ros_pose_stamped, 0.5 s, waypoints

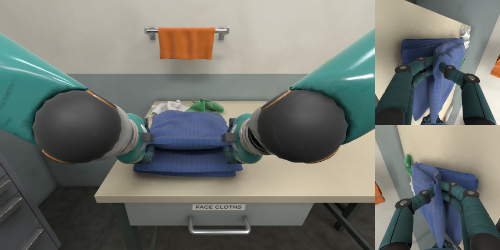R 527 -109 867, 81 1 -59, -59 0 -81, 3, tips 0 -10 143, 12 10 145, -12 11 146. L 528 102 867, 81 -2 -59, 59 1 81, 3, tips 0 9 143, 12 -11 145, -12 -11 146. Base. Head 0 26. Camera 200 0 1075, 90 0 -44, 0 -100 0
right_pose: {position: {x: 0.5273, y: -0.1093, z: 0.8671}, orientation: {x: -0.631, y: 0.631, z: -0.317, w: 0.321}}
right_gripper: {position: 0.0033}
right_thumb: {thumb_x: 0.0000, thumb_y: -0.0099, thumb_z: 0.1434}
right_index: {index_x: 0.0115, index_y: 0.0097, index_z: 0.1449}
right_middle: {middle_x: -0.0115, middle_y: 0.0112, middle_z: 0.1455}
left_pose: {position: {x: 0.5281, y: 0.1023, z: 0.8670}, orientation: {x: 0.631, y: 0.630, z: 0.314, w: 0.326}}
left_gripper: {position: 0.0027}
left_thumb: {thumb_x: 0.0000, thumb_y: 0.0089, thumb_z: 0.1426}
left_index: {index_x: 0.0115, index_y: -0.0109, index_z: 0.1449}
left_middle: {middle_x: -0.0115, middle_y: -0.0110, middle_z: 0.1455}
base: {forward: 0.0000, left: 0.0000, turn_left: 0.000}
head: {pan: -0.001, tilt: 0.451}

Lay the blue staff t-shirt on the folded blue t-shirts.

right_pose: {position: {x: 0.4979, y: -0.1097, z: 0.8454}, orientation: {x: -0.634, y: 0.632, z: -0.315, w: 0.315}}
right_gripper: {position: 0.0000}
right_thumb: {thumb_x: 0.0000, thumb_y: 0.0125, thumb_z: 0.1299}
right_index: {index_x: 0.0115, index_y: -0.0076, index_z: 0.1364}
right_middle: {middle_x: -0.0115, middle_y: -0.0089, middle_z: 0.1362}
left_pose: {position: {x: 0.4997, y: 0.1037, z: 0.8450}, orientation: {x: 0.633, y: 0.634, z: 0.311, w: 0.316}}
left_gripper: {position: 0.0000}
left_thumb: {thumb_x: 0.0000, thumb_y: -0.0124, thumb_z: 0.1303}
left_index: {index_x: 0.0115, index_y: 0.0067, index_z: 0.1362}
left_middle: {middle_x: -0.0115, middle_y: 0.0090, middle_z: 0.1358}
base: {forward: 0.0002, left: -0.0003, turn_left: 0.000}
